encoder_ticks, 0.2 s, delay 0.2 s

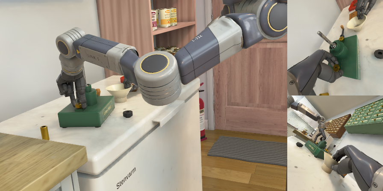R joints 74 72 -122 84 29 44 36, 522 -201 899, 54 62 -57, 38 43 82, 5, tips 15 38 125, 24 58 125, 7 57 125, -10 40 66, -22 39 60. L joints 27 71 -65 63 79 -69 -29, 623 96 927, 0 0 -100, -56 83 0, 23, tips 26 -28 123, 24 -66 125, 4 -67 125, -10 -42 57, -22 -42 51. Torso joints 544. Base. Camera 240 1001 1208, 18 -95 -27, -98 -16 -8
2892,2870,655,3000,2375,2554,2457,5,15,38,125,24,58,125,7,57,125,-10,40,66,-22,39,60,2357,2860,1311,2770,2942,1259,1724,23,26,-28,123,24,-66,125,4,-67,125,-10,-42,57,-22,-42,51,544,0,0,2048

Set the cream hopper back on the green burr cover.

2892,2870,655,2998,2375,2556,2458,0,16,49,121,23,54,124,6,51,123,-10,40,64,-21,39,58,2352,2862,1309,2769,2941,1258,1726,40,16,-21,124,24,-79,125,7,-73,126,-10,-40,65,-21,-39,57,544,0,0,2048
